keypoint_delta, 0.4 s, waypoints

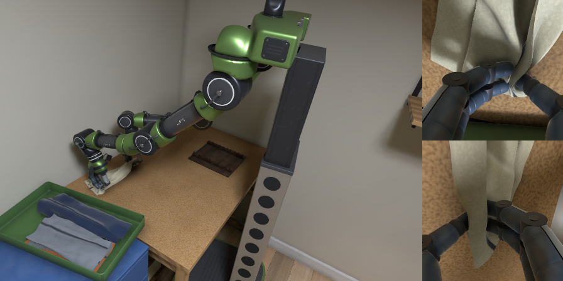R -299 883 1147, -23 97 11, -88 -26 41, 1, tips 0 -24 143, 12 -6 144, -12 -6 144. L -409 916 994, -12 99 6, 88 13 -45, 0, tips 0 29 144, 12 13 140, -12 12 140. Base. Camera 939, 7 52 85, 99 -13 0

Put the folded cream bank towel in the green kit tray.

R501500500495498501503501498t500516495i500489493m500489494 L523475490465495516466488515t500488496i500503499m500504498 B500500500
